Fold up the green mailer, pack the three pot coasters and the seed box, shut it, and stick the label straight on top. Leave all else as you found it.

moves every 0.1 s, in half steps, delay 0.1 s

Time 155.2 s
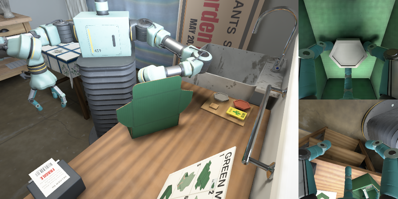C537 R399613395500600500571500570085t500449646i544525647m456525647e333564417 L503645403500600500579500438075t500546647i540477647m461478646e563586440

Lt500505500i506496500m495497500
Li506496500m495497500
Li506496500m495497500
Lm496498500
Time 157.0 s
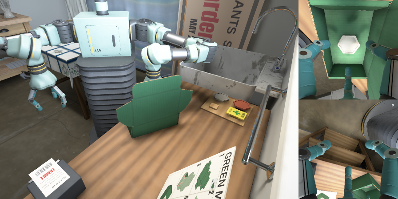C537 R399613395500600500571500570085t500449646i544525647m456525647e333564417 L509623407500600500580500440087t500551647i545474647m455474647e567574442

L639488589500480500500t500501500m499500500
L648492592500478500500
L652494591501478499500
L656494587501478499500
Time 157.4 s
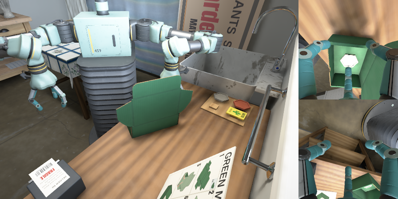C537 R399613395500600500571500570085t500449646i544525647m456525647e333564417 L526622418500600499585500448088t500552647i545474647m455474647e580571463

L658494580501478499500
L663496573500478500500
L664498566500478500500i501500500
L667500560500478500500
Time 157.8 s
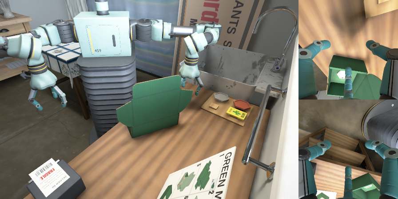C537 R399613395500600500571500570085t500449646i544525647m456525647e333564417 L553621431499600500591500459088t500552647i545474647m455474647e587567489

L669502556500478497500
L671506552500478497500
L668514549500476497500
L658530547500478497500e496494542
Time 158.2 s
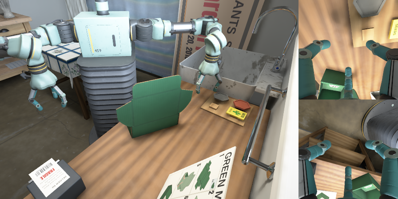C537 R399613395500600500571500570085t500449646i544525647m456525647e333564417 L578622439499600500595501470088t500552647i546474647m455474647e587563508

L643546542500478497500e498504524
L615554536499482499500
L587554526499486499500
L552538518
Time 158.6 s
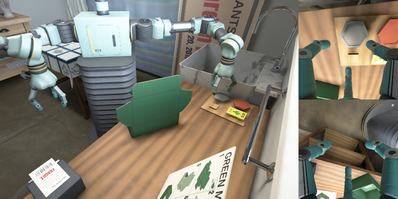C537 R399613395500600500571500570085t500449646i544525647m456525647e333564417 L599629444499600500598501480088t500552647i546474647m455474647e586562513

L526522511
hold
L503500503501498499500
hold
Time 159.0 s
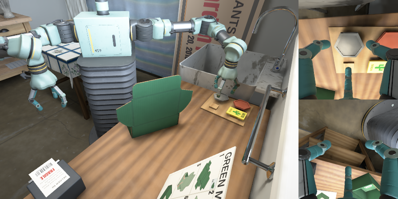C537 R399613395500600500571500570085t500449646i544525647m456525647e333564417 L604633446500600500598500483088t500552647i546474647m455474647e586563514

L499496501
hold
L497500503
L499512501
L500528503
